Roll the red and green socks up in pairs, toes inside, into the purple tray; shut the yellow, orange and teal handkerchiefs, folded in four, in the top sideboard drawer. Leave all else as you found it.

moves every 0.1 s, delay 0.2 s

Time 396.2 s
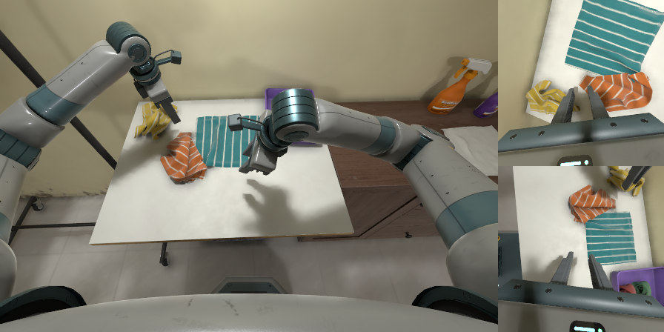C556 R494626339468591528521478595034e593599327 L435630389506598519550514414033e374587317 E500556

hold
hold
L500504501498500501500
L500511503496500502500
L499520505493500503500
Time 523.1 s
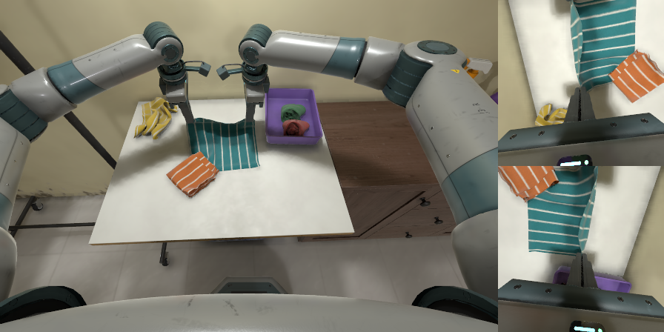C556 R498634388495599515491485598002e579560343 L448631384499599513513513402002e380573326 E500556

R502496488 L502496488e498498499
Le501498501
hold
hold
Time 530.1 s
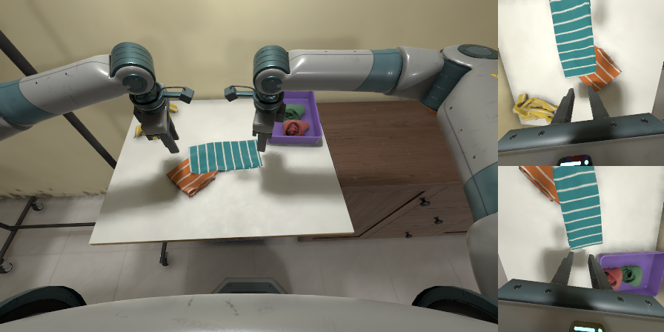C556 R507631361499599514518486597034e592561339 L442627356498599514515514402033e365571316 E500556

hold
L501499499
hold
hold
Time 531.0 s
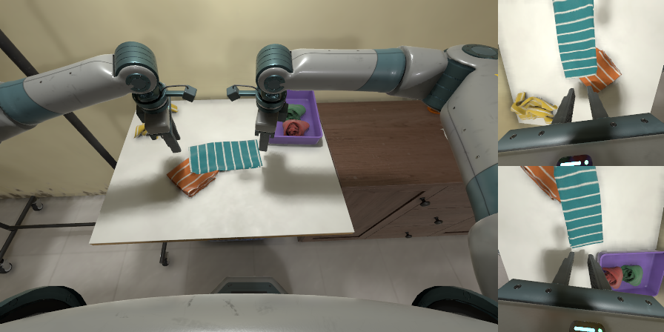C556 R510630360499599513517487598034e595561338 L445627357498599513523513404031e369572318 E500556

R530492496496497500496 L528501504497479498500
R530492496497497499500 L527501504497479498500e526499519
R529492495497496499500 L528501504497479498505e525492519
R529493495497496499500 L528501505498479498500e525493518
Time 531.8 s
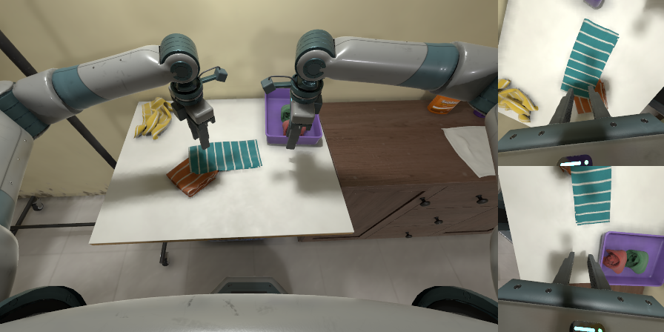C556 R530625358499600504509496600033e612557330 L464629361497600505568505427036e386573331 E500556

R529496496497496500496e521496486 L530502505498479498500
R529496496497497499500e519494487 L531502505498479498500
R529496497498498499500 L532503505498479499504e531499513
R529497497499498499500 L534503506499478500500e533498513
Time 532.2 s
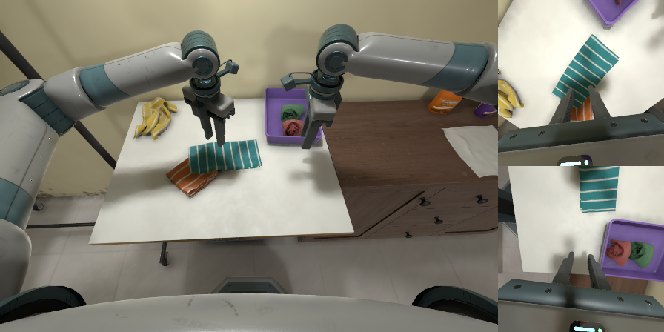C556 R542624357499600500504500600030e620556325 L476630363499600501586501450038e396575335 E500556

R530498497500498500500 L536503507500478501500e537499513
R530498497500498500500 L538504508501478501500
R530498497500498500500 L538505508501479501500
R529498498500498499503 L536506507501479501500
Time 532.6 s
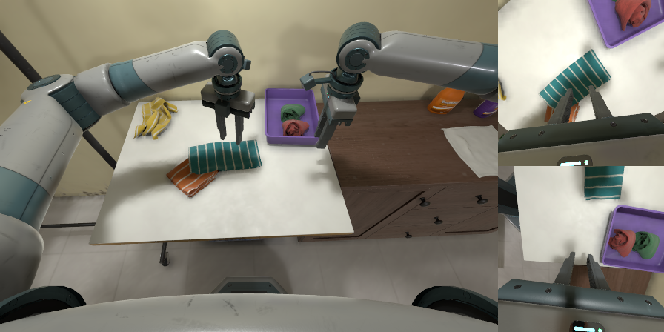C556 R551624356499600500502500600030e628555319 L487631365498600499596502471040e408575339 E500556

R529498498 L533508506501479501500
R529498498500498500495 L527512505501479501500
R528498498500498500500 L520517503501479501500
R528498498500498500500 L512531502501483501500
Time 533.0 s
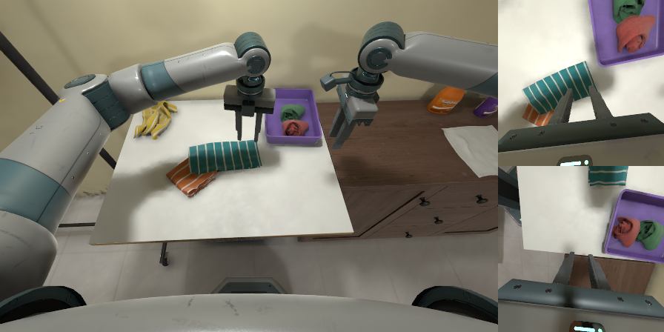C556 R561623356500600500500500600033e634555312 L499634368496600499600504497040e421577341 E500556

R527498498 L506542500501488501500
R524498498500499500500 L502544500501494500500
R518498498 L500535499501497500500
R510499499500499499500 L499521499e501509497
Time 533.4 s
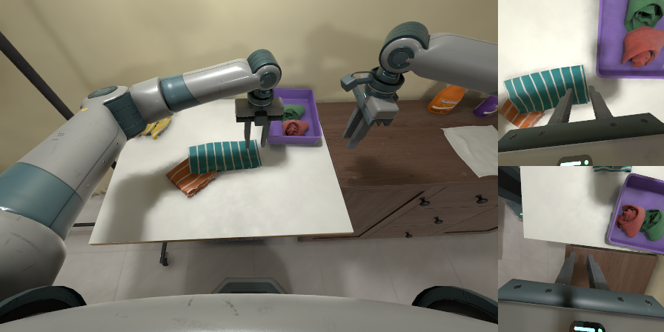C556 R571623355499600499498501600028e640555305 L502647369495600499599506513040e426585340 E500556

R504499499 L499509499
hold
hold
hold
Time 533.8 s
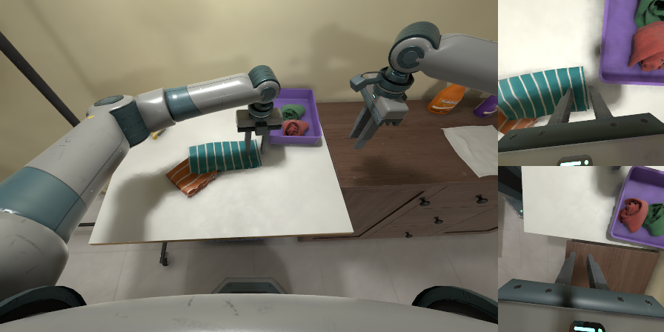C556 R574623355500600499497501600028e641554304 L502653369495600499599505514040e426587339 E500556

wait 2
R498498499 L498499499
R497498499 L497499499
hold
R498499499
hold
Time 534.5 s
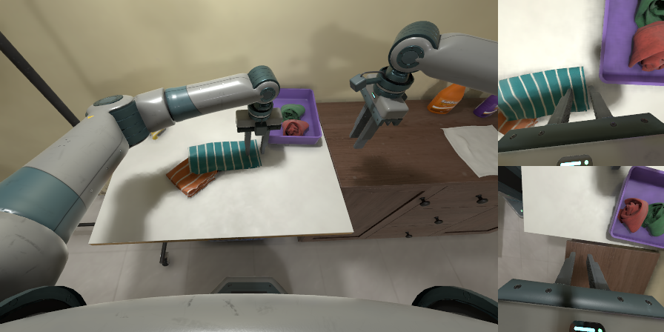C556 R574623355500600499497501600028e641554304 L502653369495600499599505514040e425587339 E500556

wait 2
L499500499
L499501499
L499502499
L499502499
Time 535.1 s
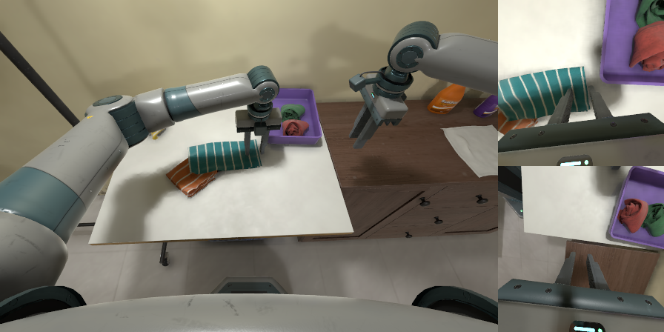C556 R574623355500600499497501600028e641554304 L502653369495600499599505514040e425587339 E500556

L499502499
L499502499
L499502499
L498502499
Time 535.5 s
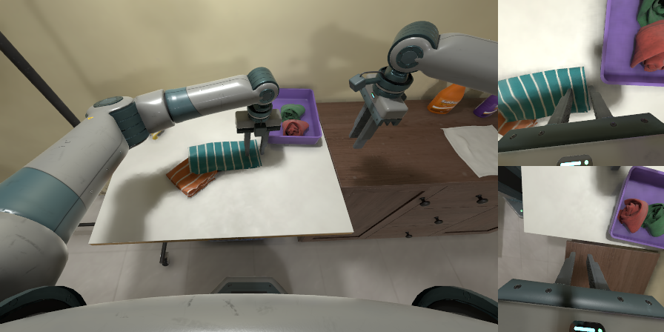C556 R574623355500600499497501600028e641554304 L502654369495600499599505514040e426588339 E500556

L495502499
L493502498500500500491
L491502498
L489501498500500501479
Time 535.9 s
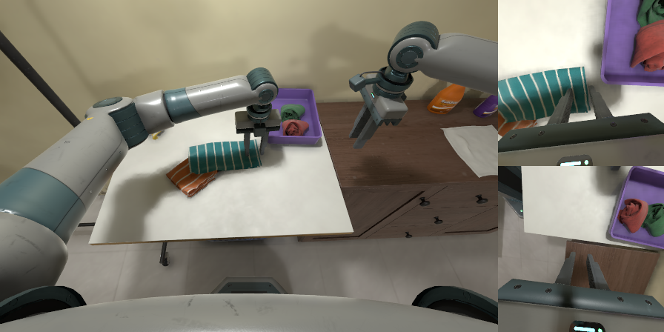C556 R574623355500600499497501600028e641554304 L501654369496600500599504514041e424588339 E500556

L489501498
L490501498500500501490
L491501498
L493501498500500500495
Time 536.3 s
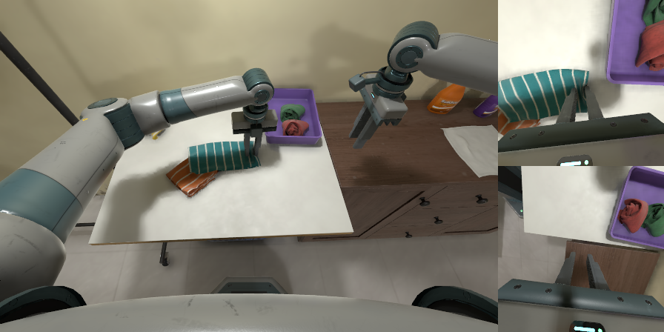C556 R574623355500600499497501600028e641554304 L498654369495600500599505514010e422588338 E500556

L495501498500500500495
hold
hold
hold
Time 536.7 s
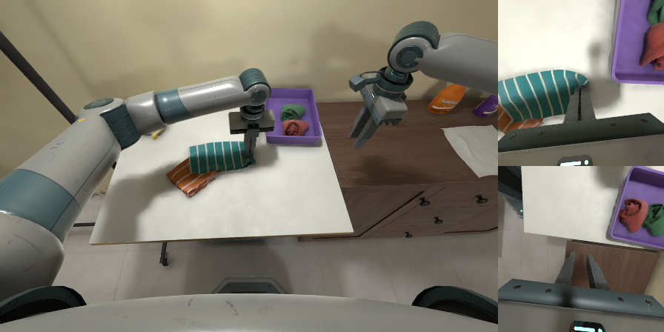C556 R574623355500600499497501600028e641554304 L497654368495600499599505514002e421588338 E500556

hold
hold
hold
hold
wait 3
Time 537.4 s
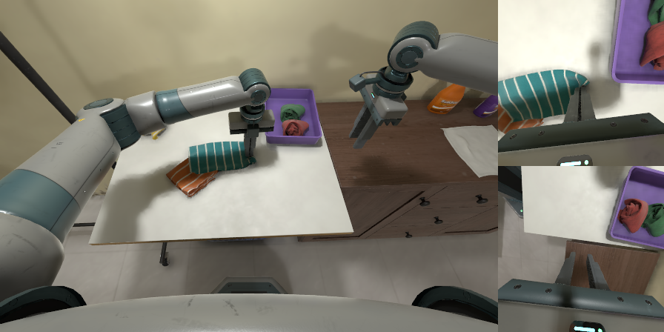C556 R574623355500600499497501600028e641554304 L497654368495600499599505514002e420588338 E500556

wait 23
L498502499
hold
L498501499
hold
hold
hold
hold
hold
hold
hold
hold
hold
hold
hold
hold
hold
hold
L497495499500500499500
L495491498500500498500
L492483498501499496500
L489478497501499494500
L487475496501499493500
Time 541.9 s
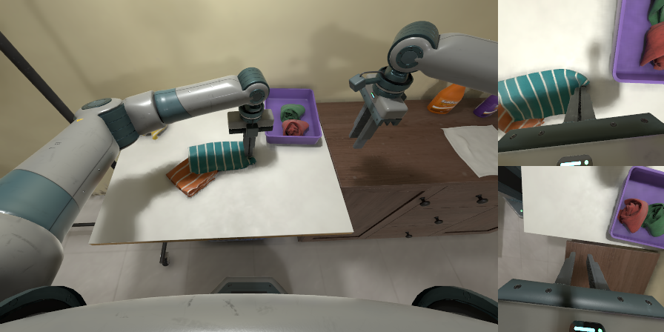C556 R574623355500600499497501600028e641554304 L496652368496600499599504514002e418588338 E500556

L485477496501499493500
L484479496501500493500
L482481496501500492500
L479482495501500491500
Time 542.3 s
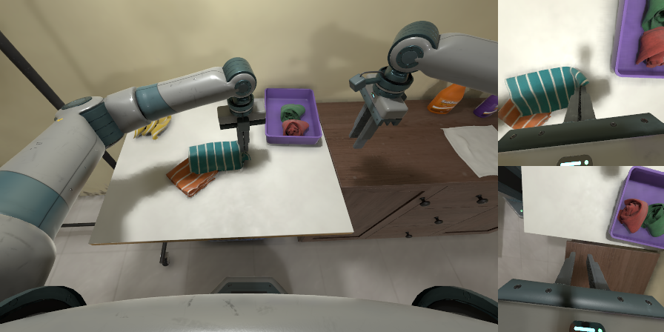C556 R574623355500600499497501600028e641554304 L492644367504600501599495515002e408586336 E500556

L477483495501500491500
L475485495501500491500
L474487495501500492500
L476490495501500493500
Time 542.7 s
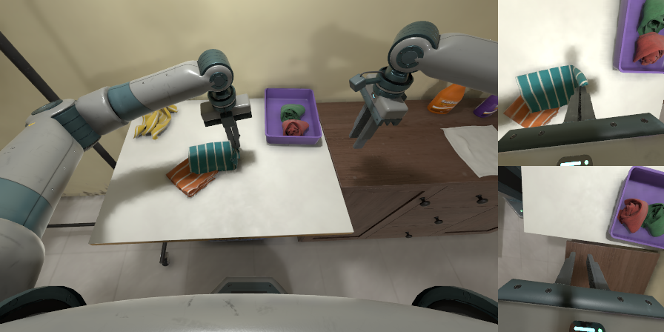C556 R574623355500600499497501600028e641554304 L485638366515599503598485515002e395586331 E500556

L481493496501500494500
L488496497
hold
hold
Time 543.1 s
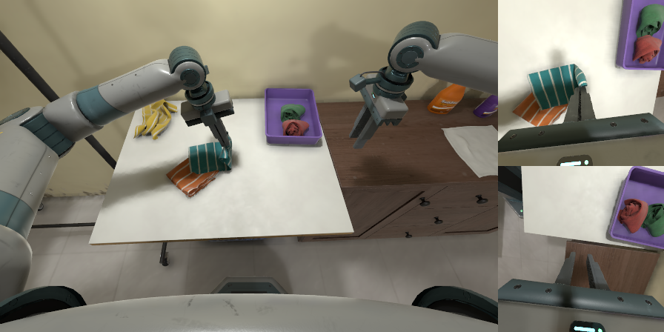C556 R574623355500600499497501600028e642554304 L477635365523597504596477515002e386586326 E500556

hold
hold
hold
L495499498500500497500
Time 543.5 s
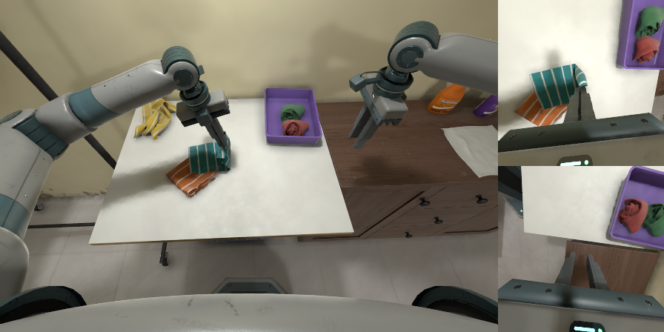C556 R574623355500600499497501600028e641554304 L476635365524597504596476515002e385586326 E500556

L489500497501500494500
L481501496501500489500
L476502495502500486500
L473503495502500484500e457508462
L473504495503500483500
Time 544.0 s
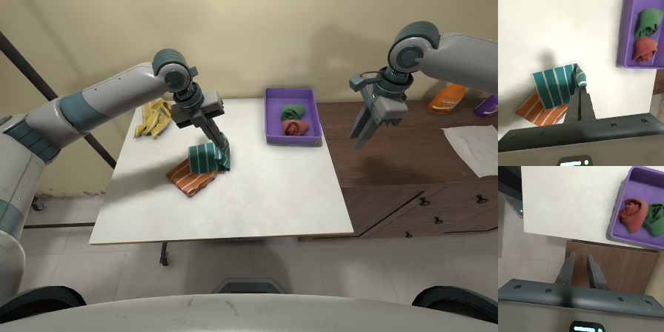C556 R574623355500600499497501600028e641554304 L472635364532595505594468515002e376588319 E500556

L473505495503500483500
L473506495503500482500
L473508495503500482500
L474511495503500481500
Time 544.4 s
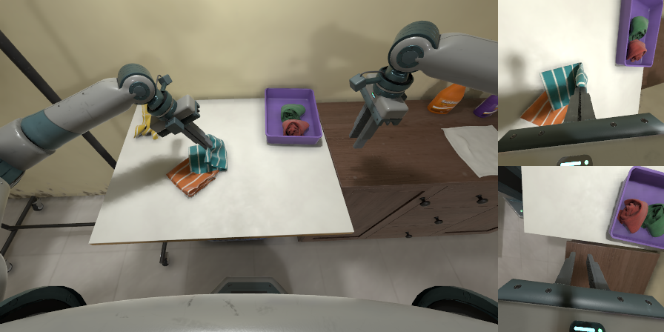C556 R574623355500600499497501600028e642554304 L462637362552585508584447513002e362591304 E500556

L480513496503500481500
L487515497503500481500
L493514498503500483500
L497512499502499487500
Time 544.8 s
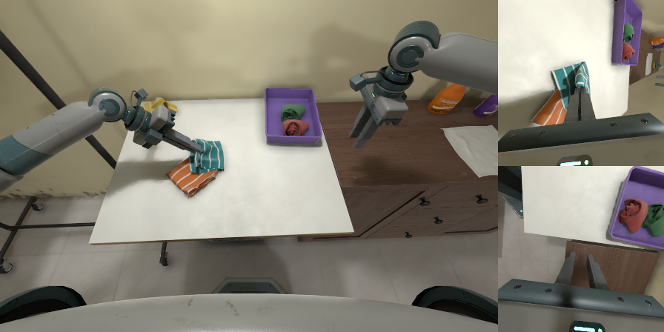C556 R574623356500600499497501600028e642554304 L455641361568573510572431511002e353595289 E500556

L499508500501499492500
hold
hold
hold
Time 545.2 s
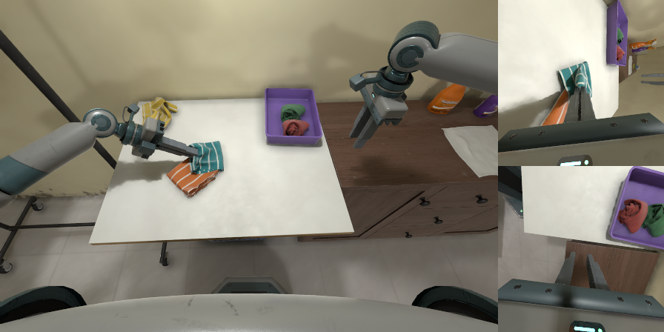C556 R574623356500600499497501600028e642554304 L454645361578562512561421510002e353599284 E500556

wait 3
L501499498
hold
L501499499
hold
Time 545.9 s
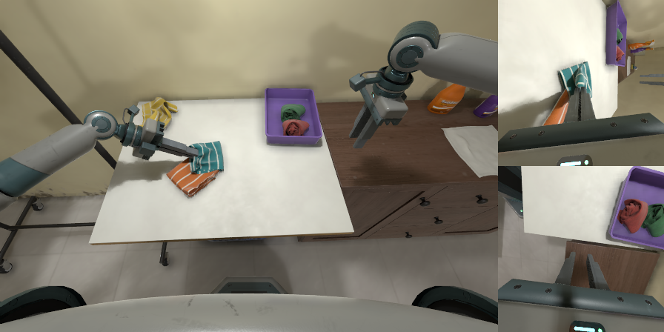C556 R574623356500600499497501600028e642554304 L454645361578561512561421510002e352599284 E500556

hold
L500499499500500500509
hold
hold
hold
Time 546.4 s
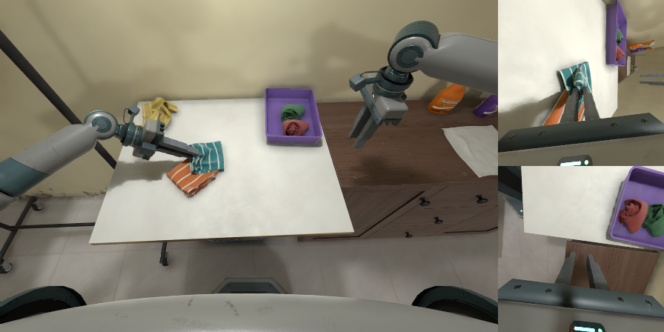C556 R574623356500600499497501600028e642554304 L454645361578561512561421510011e353599284 E500556

L500499499501500500508
L498498499
L496496498
L493495498500500500500
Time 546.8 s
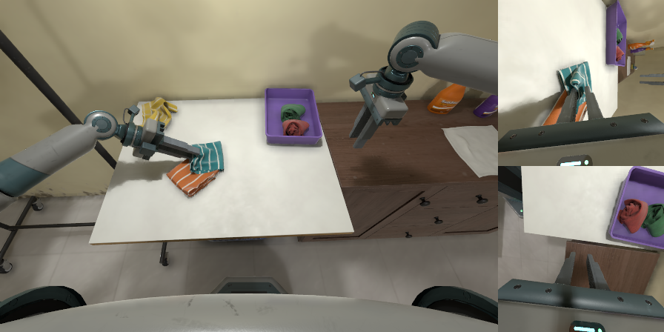C556 R574623356500600499497501600028e642554304 L454645361578561512561421509019e352599284 E500556

L488492497500500501503
L482487496500500502500
L477483495499500506500
L474481494498501511500
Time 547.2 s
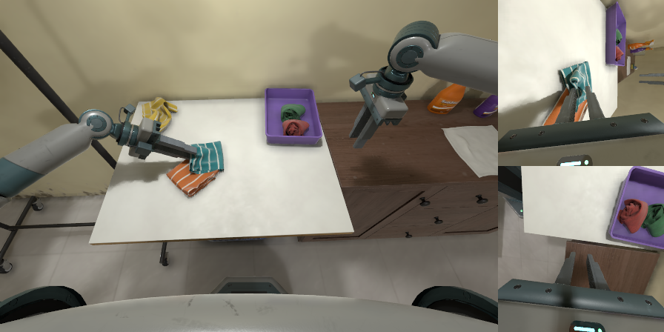C556 R574623356500600499497501600028e642554304 L450643360577562512561422510022e350596282 E500556

L474481495498501515500
L474480496498500518500
L474480499498500519503
L474480502497500519500
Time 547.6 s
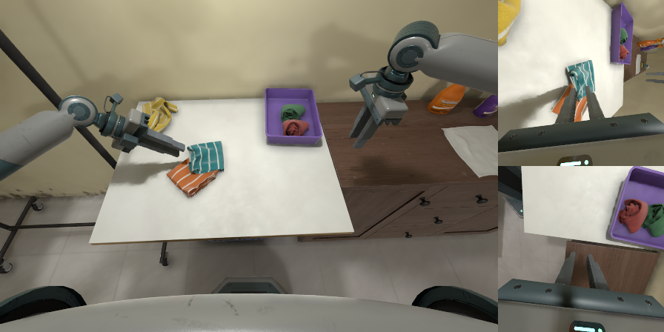C556 R574623356500600499497501600028e642554304 L441637359567574510573432511022e347588283 E500556

L475479506497500519500
L476479510497500518500
L479481512497500516500
L483485511498500513500
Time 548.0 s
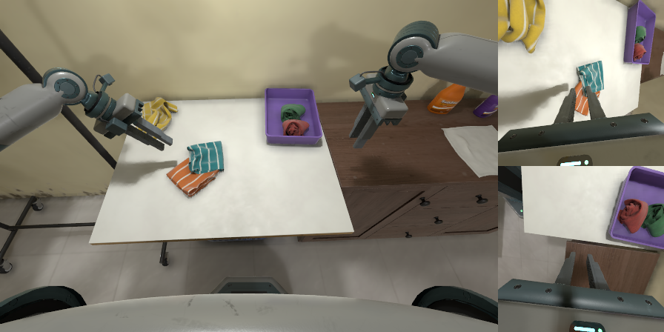C556 R574623356500600499497501600028e642554304 L433630361549587508586451513025e347581289 E500556

L489489507499500509505
L494494503
L497497500500500502497
hold
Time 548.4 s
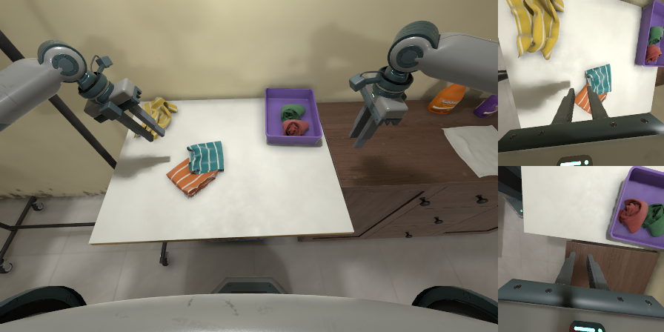C556 R574623355500600499497501600028e642554304 L428626364537593506592462514030e349578295 E500556

hold
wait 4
L499499500 B499499500
L497499501 B499497500
L495499501 B498495500
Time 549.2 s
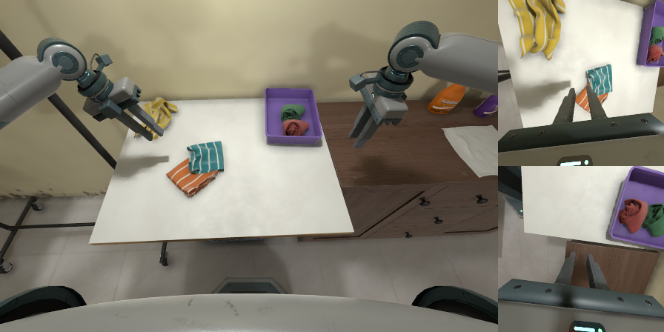C556 R574623355500600499497501600028e642554304 L427626364537593506592462514028e350577295 E500556

L494499502 B497494500
L493499502 B497493500
L490499503e499496500 B496492500
L488499505 B495490500
